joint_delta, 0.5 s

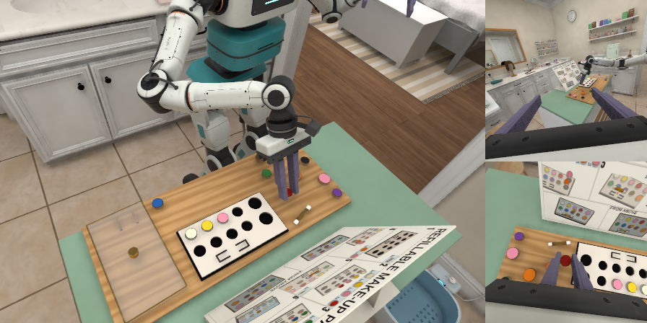R joints 53 52 -42 98 -126 90 38, 577 -354 86, 42 -6 -91, -13 -99 0, 26. L joints 5 50 38 125 -62 76 -29, 393 249 338, 49 -85 -19, -87 -49 -2, 128. Torso joints 364. Base. Camera 765 -779 706, -41 50 -76, 68 72 10

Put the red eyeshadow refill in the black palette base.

R370692568537603385445474 L500500500500499500500500 B500500500
